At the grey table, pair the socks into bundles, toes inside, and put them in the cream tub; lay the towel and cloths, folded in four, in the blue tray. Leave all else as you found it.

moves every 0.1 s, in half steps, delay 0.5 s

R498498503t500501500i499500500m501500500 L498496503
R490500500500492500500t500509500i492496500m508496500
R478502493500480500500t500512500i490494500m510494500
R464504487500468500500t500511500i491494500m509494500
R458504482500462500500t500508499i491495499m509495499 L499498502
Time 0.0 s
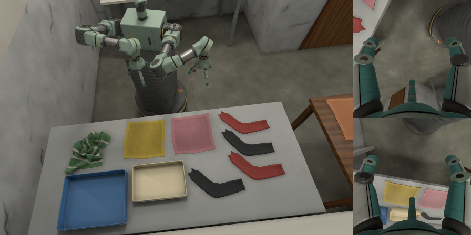C562 R424754463500600500598500479142t500418647i571541647m429541647e357689483 L522759465500600500402500520142t500582647i571459647m429459647e458722449

R455504482500458500500t500506500i497498500m503498500
R455504482500458500500t500505500i497498500m503498500
R455506482500458500500t500500501i492495501m508495501
R454506481498458499500t500519501i467481497m533481497
R454506481498458499500t500502500i498499500m502499500
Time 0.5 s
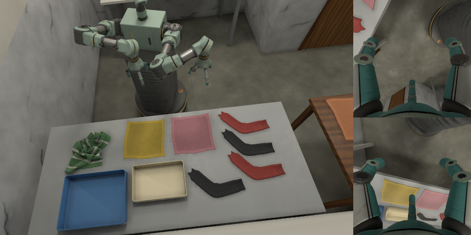C562 R420755461500600500600500493120t500432647i559534647m441534647e354690483 L522759465500600500402500520142t500582647i571459647m429459647e458722449

R454506481498458499500t500522498i479488497m521488497
R455506482500456500500t500491499i517510500m483510500
R455506482500456500500
R456504481500458500500
R456504481499458502500t500495499
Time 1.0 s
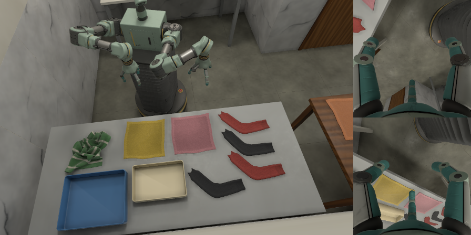C562 R410756456500600500597500524085t500444648i541524647m459524647e347691484 L522759465500600500402500520142t500582647i571459647m429459647e459723449

R454506481499458502500
R455506482499458502500
R454506481500458500500
R455506482500458500500
R455506482500458500500
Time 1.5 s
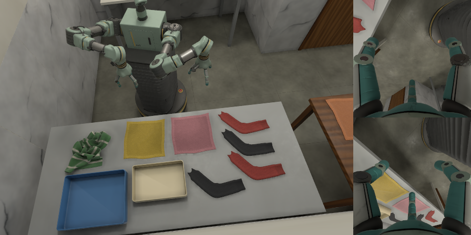C562 R402758452500600500586500551109t500437647i554531647m446531647e341692486 L522759465500600500402500520142t500582647i571459647m429459647e459723449

R455506482500458500500
R456506481500456500500
R456506481500458500500
R464504484500466500500
R476500491500478500500
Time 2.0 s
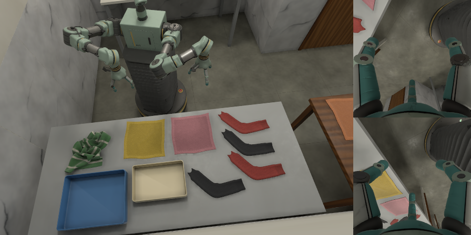C562 R394759448500600500570500571110t500437646i555531647m445531647e336694487 L522759465500600500402500520142t500582647i571459647m429459647e459722449

hold
R496498502
hold
hold
hold
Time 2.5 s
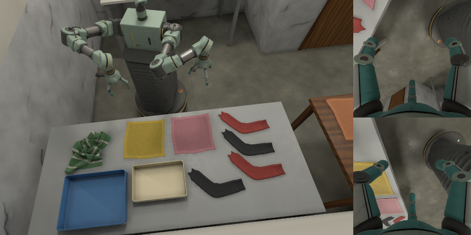C562 R387761445500600500550500587110t500437646i555531647m445531647e332695489 L522759465500600500402500520142t500582647i571459647m429459647e459722449

hold
R499496504
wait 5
L499498504500502500500
L496498505502506501500
L494498508502510504500
L493500509505516507500e499496502
L490500513505522509500e500498500
L489502514507526511500
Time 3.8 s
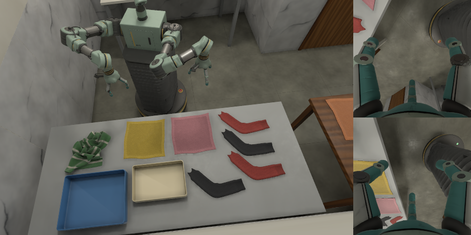C562 R386760445500600500548500588110t500437646i555531647m445531647e332695489 L522759465500600500402500520142t500582647i571459647m429459647e459722449

L486502517507532513500e500496500
L482502519510536516500e499494502
L481502521511542519500e502494501
L479500524510548523500e502490501
L477498525509552525500e502490501
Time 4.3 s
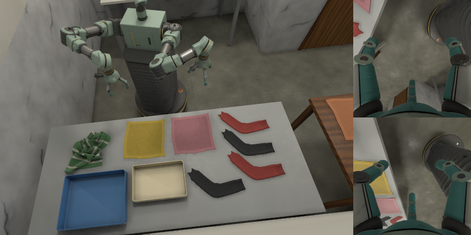C562 R386760445500600500548500588110t500437646i555531647m445531647e332695489 L521759467496600503405496529142t500582647i571459647m429459647e459721449

L476498527508556529500e500482503
L473496527508560532500e500484503
L472494529506564535500e499480504
L471492530505568539500e499480504
L470490532502572542500e503480505
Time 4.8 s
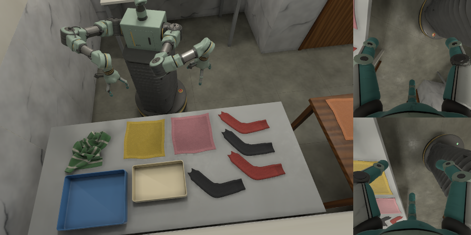C562 R386760445500600501548500588110t500437646i555531647m445531647e332695489 L517760470486598511417483553142t500582647i571459647m429459647e459719450

L471486533501574547500e502480504
L471482533499576550500e501478506
L474480533496578553500e501478506
L474478533494580559500e503480505
L475474531492580562500e502476507
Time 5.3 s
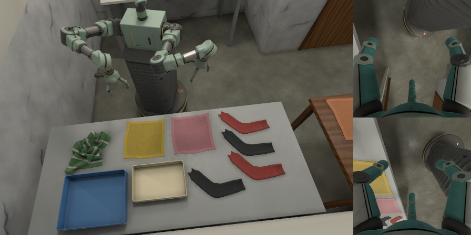C562 R386760445500600501548500588110t500437646i555531647m445531647e332695489 L511760476472593524452465580142t500582647i571459647m429459647e460715450

L477470533488580567500e502474507
L480468532487578571500e504472508
L482464532486578573500e504474508
L486462530483576576500e503472510
L489460527484574579500e503474510
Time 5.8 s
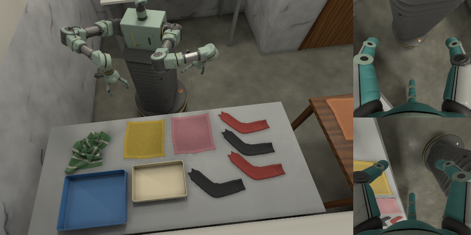C562 R386760445500600500548500588110t500437646i555531647m445531647e332695489 L506756482459581542512460591142t500582647i571459647m429459647e461710451

L493460525481572582500e503474510
L496458525481568585500e503474510
L500458523481566585500e503474510
L502456520481562585500e504474511
L506456518483558586500e504474511
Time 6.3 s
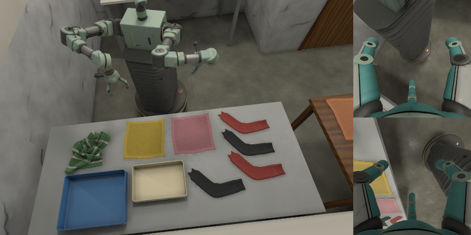C562 R386760445500600500548500588110t500437646i555531647m445531647e332695489 L502749489450563559570489570142t500582647i571459647m429459647e461705453

L509458515483554586500e504474511
L510458513485552587500e504474511
L513460510486548586500e503476510
L514460508488546583500e503478510
L516462505490542581500e503478510
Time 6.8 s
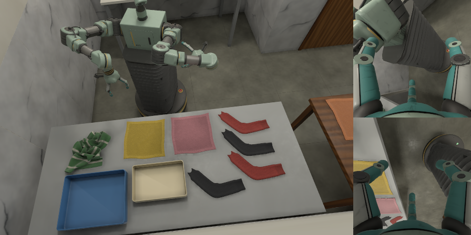C562 R386760445500600500548500588110t500437646i555531647m445531647e332695489 L501741493451543576586541531142t500582647i571459647m429459647e462700455

L518464504490538577500e504478511
L518466504493534573500e505482509
L519468502494530569500e504484508
L517470501496528566500e502486507
L517472498496526563500e502486507
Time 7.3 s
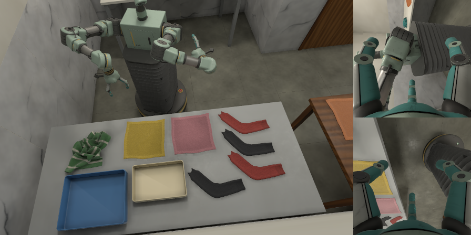C562 R386760445500600500548500588110t500437646i555531647m445531647e332695489 L504732495461524589549587498142t500582647i571459647m429459647e463695457

L515476497498522557500e502488507
L514478498499520553500e503490505
L514480498501518547500e502492504
L511480499501516541500e500494503
L511484499500512536500
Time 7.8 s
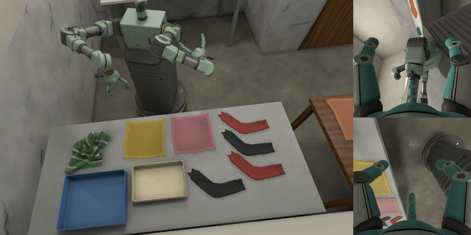C562 R386760445500600500548500588110t500437646i555531647m445531647e332695489 L508726495472512595506599489142t500582647i571459647m429459647e463691459

L508486499500510528500
L507490498501508524500
L506490499502506517500
L503494502501504511500
hold
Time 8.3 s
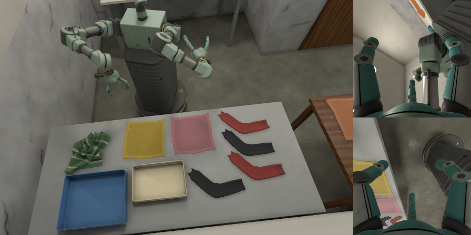C562 R386760445500600500548500588110t500437646i555531647m445531647e332695489 L511722494481505598472595490142t500582647i571459647m429459647e464688461

hold
hold
hold
hold
hold
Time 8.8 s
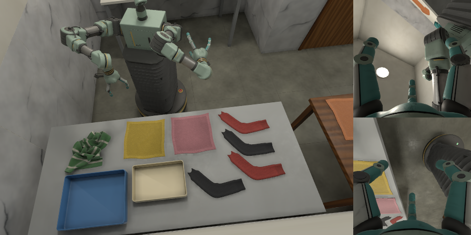C562 R386760445500600501548500588110t500437646i555531647m445531647e332695489 L513720493486502599458591492142t500582647i571459647m429459647e464687461

L498496506
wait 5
L501498506
L502496507500498497500
L505494509499496494500
L506492512500494490500
L509490515501492486500
L511488519502490481500
L513486523503486477500
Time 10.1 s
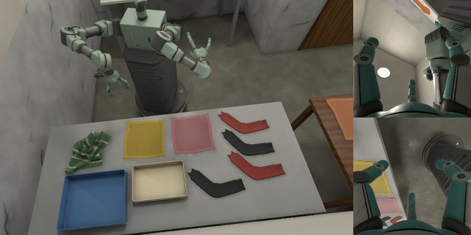C562 R386760445500600500548500588110t500437646i555531647m445531647e332695489 L512720494486501599458590493142t500582647i571459647m429459647e464687461

L515484527504484472500
L515482530505482468500e520516488
L514480534506480464500e520518488
L514478537507476459500
L512474540510474455500
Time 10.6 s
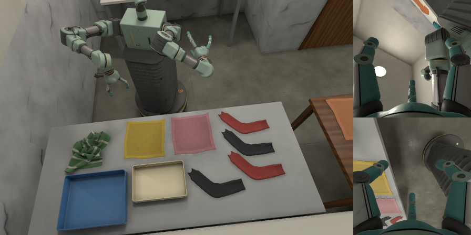C562 R386760445500600500548500588110t500437646i555531647m445531647e332695489 L514719496481502598466594491142t500582647i571459647m429459647e466687461

L512472543511472450500
L510470546514470447500e531518486
L506468548515468446500e534522486
L503464548519466441500e535524484
L499462550523464439500e538524487
